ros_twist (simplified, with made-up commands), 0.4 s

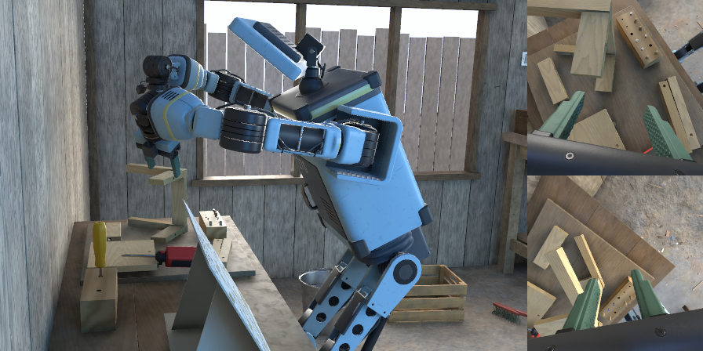R 518 -310 1104, -1 0 -100, -62 -78 1, 40. L 523 26 1054, -21 -50 -84, -77 61 -17, 74. Base. Camera 632 1763 1405, -21 -95 -21, -98 21 2

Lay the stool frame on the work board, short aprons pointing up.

right_twist: {linear: {x: 0.000, y: 0.000, z: 0.000}, angular: {x: 0.00, y: 0.00, z: 0.00}}
right_gripper: {position: 0.040}
left_twist: {linear: {x: 0.010, y: -0.189, z: -0.034}, angular: {x: 0.15, y: 0.28, z: 0.12}}
left_gripper: {position: 0.074}
cmd_vel: {linear: {x: 0.000, y: 0.000}, angular: {z: 0.000}}
